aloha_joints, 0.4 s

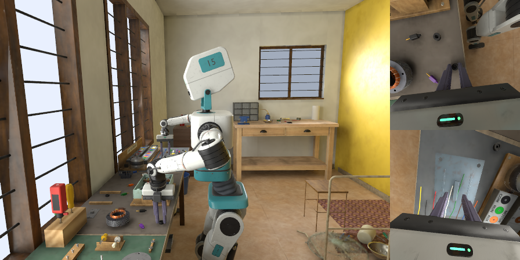R joints 106 81 -118 76 95 -79 -106, 405 -599 66, 0 0 -100, 99 16 0, 44. L joints 74 96 -98 135 84 -64 -51, 264 326 20, 1 -21 -98, -100 -2 0, 20. Torso joints 367. Base. Camera 43 1364 576, 6 -99 -15, -100 -6 -2
[1.298, 1.680, -1.715, 2.354, 1.460, -1.123, -0.897, 0.16, 1.854, 1.422, -2.054, 1.322, 1.665, -1.384, -1.847, 0.34, 0.367, 0.000, 0.000, 0.000]

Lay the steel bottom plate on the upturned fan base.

[1.297, 1.679, -1.715, 2.354, 1.460, -1.123, -0.897, 0.01, 1.843, 1.420, -2.056, 1.327, 1.665, -1.370, -1.840, 0.34, 0.367, 0.000, 0.000, 0.000]
